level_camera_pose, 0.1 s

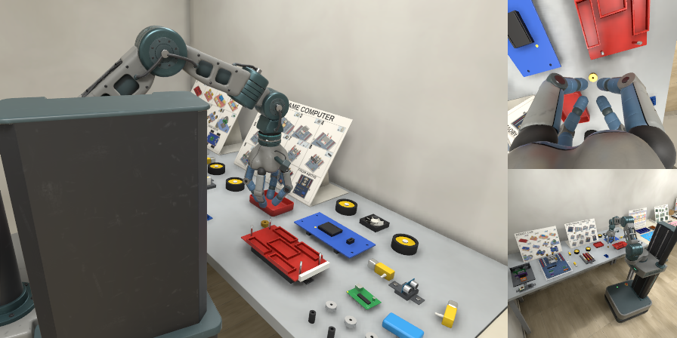R 59 466 916, 2 100 1, -92 2 39, 29, tips 0 -24 157, 24 0 157, 0 24 157, -24 0 157. Base. Camera 558, 2 39 92, 100 -5 0
R515617479502600501408502539029t500500500i500500500m500500500r500500500 B500500500

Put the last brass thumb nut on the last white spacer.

R515622479502600501408502539029r501500500
